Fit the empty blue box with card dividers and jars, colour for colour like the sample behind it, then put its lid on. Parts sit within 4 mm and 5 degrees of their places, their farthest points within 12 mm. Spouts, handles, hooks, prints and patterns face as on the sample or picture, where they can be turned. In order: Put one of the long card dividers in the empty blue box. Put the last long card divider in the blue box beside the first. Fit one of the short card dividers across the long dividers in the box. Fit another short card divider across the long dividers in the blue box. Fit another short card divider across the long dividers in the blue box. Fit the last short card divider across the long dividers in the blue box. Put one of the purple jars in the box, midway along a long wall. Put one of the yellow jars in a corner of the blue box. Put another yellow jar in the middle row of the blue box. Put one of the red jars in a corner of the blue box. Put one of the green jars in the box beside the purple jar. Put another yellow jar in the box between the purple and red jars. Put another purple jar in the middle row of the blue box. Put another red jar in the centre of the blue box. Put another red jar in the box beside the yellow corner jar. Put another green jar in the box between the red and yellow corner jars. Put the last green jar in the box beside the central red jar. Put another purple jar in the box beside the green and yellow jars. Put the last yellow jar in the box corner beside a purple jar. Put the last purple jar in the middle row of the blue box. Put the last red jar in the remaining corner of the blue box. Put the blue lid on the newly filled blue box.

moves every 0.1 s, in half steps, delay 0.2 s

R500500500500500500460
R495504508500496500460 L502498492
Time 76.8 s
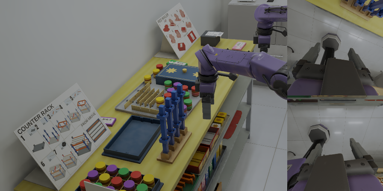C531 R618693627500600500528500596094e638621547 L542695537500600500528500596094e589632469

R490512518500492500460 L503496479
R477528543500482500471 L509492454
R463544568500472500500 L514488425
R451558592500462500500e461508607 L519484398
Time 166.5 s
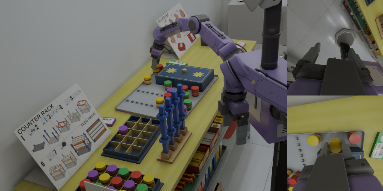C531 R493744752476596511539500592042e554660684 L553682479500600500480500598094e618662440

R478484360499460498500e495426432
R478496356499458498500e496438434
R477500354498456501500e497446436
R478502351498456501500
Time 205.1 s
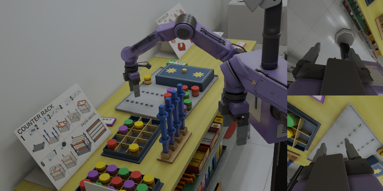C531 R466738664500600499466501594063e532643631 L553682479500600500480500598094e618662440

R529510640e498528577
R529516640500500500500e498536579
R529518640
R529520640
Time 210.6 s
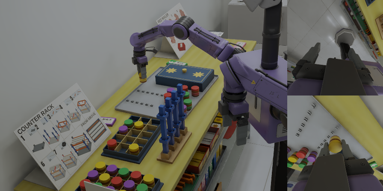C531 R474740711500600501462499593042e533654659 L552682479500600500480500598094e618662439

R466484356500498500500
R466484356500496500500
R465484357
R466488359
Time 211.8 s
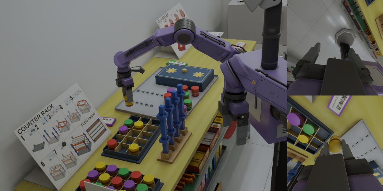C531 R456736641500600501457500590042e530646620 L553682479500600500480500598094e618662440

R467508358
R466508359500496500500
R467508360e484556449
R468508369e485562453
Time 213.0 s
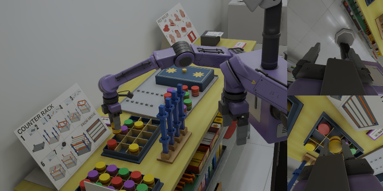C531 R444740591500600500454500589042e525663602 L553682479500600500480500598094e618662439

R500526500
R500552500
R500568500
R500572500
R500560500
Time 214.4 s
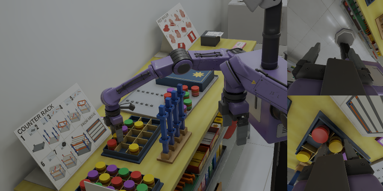C531 R444755591500600500454500589056e522671602 L553682479500600500480500598094e618662439

R504444507
R511424517500500500503
R531428546
R553444578
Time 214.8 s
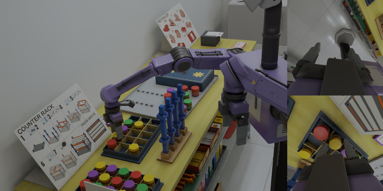C531 R444750591500600500454500589056e523669602 L552682479500600500480500598094e618662439

R571464602502498499500e550402511
R580476613e549412514
R582484616
R582488616
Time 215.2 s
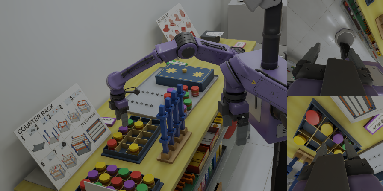C531 R453741603500600500454500589059e529654603 L553682479500600500480500598094e618662439

R580488617
R580490617
R580492617500498500500
R582494616e534456543
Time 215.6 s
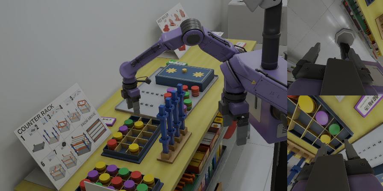C531 R466739622500600500453500588059e536642608 L553682479500600500480500598094e618662440

R582500616
R582506616
R581512614
R579516615
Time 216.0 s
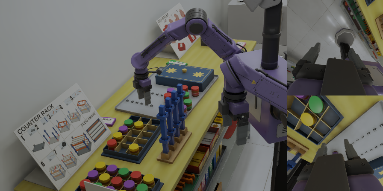C531 R479738641499600500453500588059e542634615 L553682479500600500480500598094e618662439

R579518615
R579518615502498499500
R581518614
R580518613e514496564
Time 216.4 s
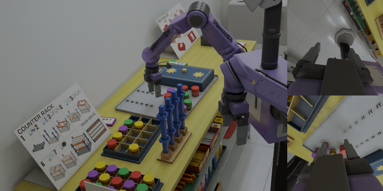C531 R493740660500600500453500588059e546630625 L553682479500600500480500598094e618662439

R576518610e513500563
R572516604
R556514583
R541510557
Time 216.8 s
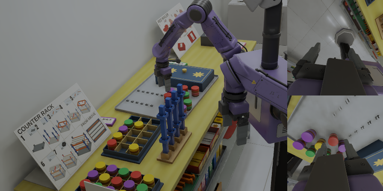C531 R506743678500600500452500588059e549629637 L553682479500600500480500598094e618662439

R523506533
hold
hold
hold
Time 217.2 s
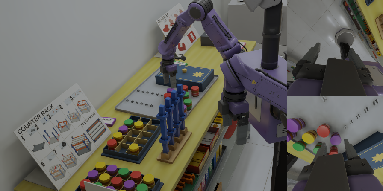C531 R512745688500600500452500588059e551629644 L553682479500600500480500598094e618662439

hold
R500508500
R500520500
R500538500497498499500
R498550501
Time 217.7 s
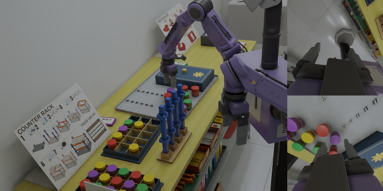C531 R512745688500600501452499588059e551629644 L553682479500600500480500598094e618662439

R499550503
R499542503
R500528500
R501516497
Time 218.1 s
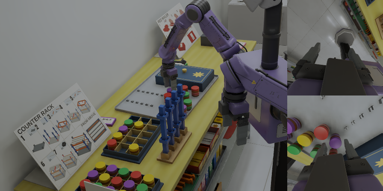C531 R512752688500600499451501587059e548632648 L553682479500600500480500598094e618662439

R501508497
hold
hold
R501500502500500500460
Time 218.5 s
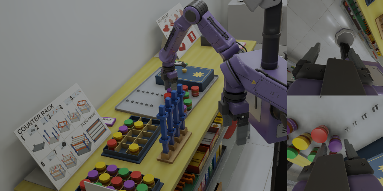C531 R512756688500600499451501587059e546634650 L553682479500600500480500598094e618662439

R501500502500500500460
R500500500500500500460
R500500500500500500490
R500500500500500500490
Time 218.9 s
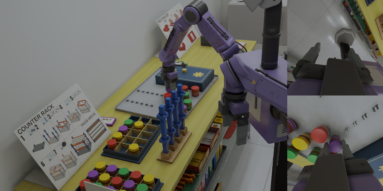C531 R512756688500600499451501587042e546634650 L553682479500600500480500598094e618662439

R500500500500500500490
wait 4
R500486500
R500468500
R500438500
R500412496
R488396477500502500500e538458436
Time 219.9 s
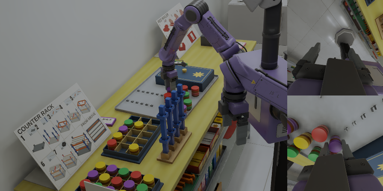C531 R512754688500600499451501587042e547634649 L552682479500600500480500598094e618662439

R475396452
R456424419502504499500
R444454391500504500500
R436478375500506500500
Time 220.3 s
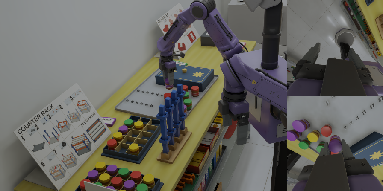C531 R510738684500600500452500588042e553627641 L553682479500600500480500598094e618662440

R434486372500506500500
R433488370500506500500
R433490370498506501500
R432490368498506501500e485516431
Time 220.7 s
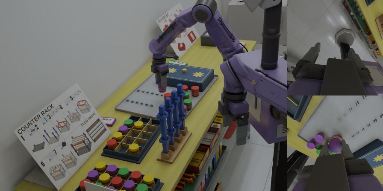C531 R500733664500600501455500589042e553626627 L552682479500600500480500598094e618662440

R432492368497506499500e484520432
R430498369497506499500
R430504369498506501500
R430510369
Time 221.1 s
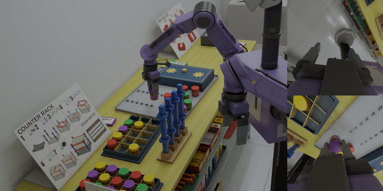C531 R488731643500600500458500591042e551628615 L553682479500600500480500598094e618662440

R432516368498504501500e469534463
R432520368498506501500e465538470
R433522370e461540482
R431522371498506501500e456544490
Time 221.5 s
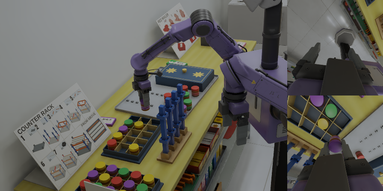C531 R477733622500600500460500592042e547633606 L553682479500600500480500598094e618662439

R432520373498506501500e453550489
R433518374498506501500e452558483
R438518383498506501500e453560485
R449514404e460554489
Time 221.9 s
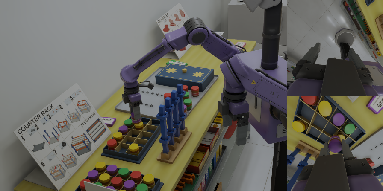C531 R466737601501600500463500593042e540640604 L553682479500600500480500598094e618662440

R463510433e471542492
R479504463499502503500e484524493
R490500485
hold
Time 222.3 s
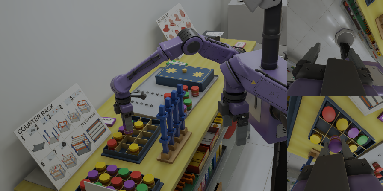C531 R458739586501600500465500594042e533649601 L552682479500600500480500598094e618662440

hold
hold
R498512501
R498528501
R500552500
